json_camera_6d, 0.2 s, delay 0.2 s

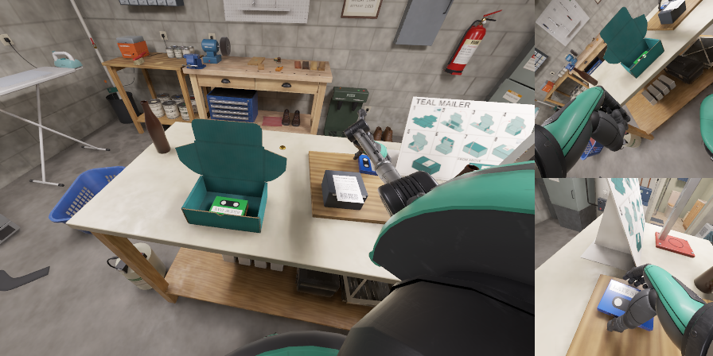R 422 -77 818, 10 39 91, 97 18 -18, 88, tips 15 -4 124, 21 98 126, 4 98 125, -12 99 122, -27 96 107. L -396 189 258, 2 67 74, -34 70 -63, 0, tips 21 -44 80, 17 -48 125, 6 -43 74, -10 -40 66, -23 -38 59. Base. Head -30 42. Camera 1439, 1 -73 -68
{"right": {"position": [0.422, -0.077, 0.818], "rotation": [0.234, -0.904, 0.359, 0.967, 0.177, -0.185], "gripper": 0.088, "thumb": [0.015, -0.004, 0.124], "index": [0.021, 0.098, 0.126], "middle": [0.004, 0.098, 0.125], "ring": [-0.012, 0.099, 0.122], "little": [-0.027, 0.096, 0.107]}, "left": {"position": [-0.396, 0.189, 0.258], "rotation": [0.940, 0.240, -0.241, -0.340, 0.703, -0.625], "gripper": 0.000, "thumb": [0.021, -0.044, 0.080], "index": [0.017, -0.048, 0.125], "middle": [0.006, -0.043, 0.074], "ring": [-0.010, -0.040, 0.066], "little": [-0.023, -0.038, 0.059]}, "base": [0.000, 0.000, 0.000], "head": [-0.525, 0.733]}

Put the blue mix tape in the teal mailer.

{"right": {"position": [0.422, -0.073, 0.822], "rotation": [0.235, -0.904, 0.358, 0.966, 0.178, -0.185], "gripper": 0.088, "thumb": [0.015, -0.004, 0.124], "index": [0.021, 0.098, 0.126], "middle": [0.004, 0.098, 0.125], "ring": [-0.013, 0.099, 0.122], "little": [-0.028, 0.099, 0.105]}, "left": {"position": [-0.396, 0.189, 0.258], "rotation": [0.940, 0.240, -0.241, -0.340, 0.703, -0.625], "gripper": 0.000, "thumb": [0.022, -0.044, 0.080], "index": [0.018, -0.048, 0.124], "middle": [0.006, -0.044, 0.075], "ring": [-0.010, -0.040, 0.066], "little": [-0.023, -0.038, 0.059]}, "base": [0.000, 0.000, 0.000], "head": [-0.524, 0.733]}
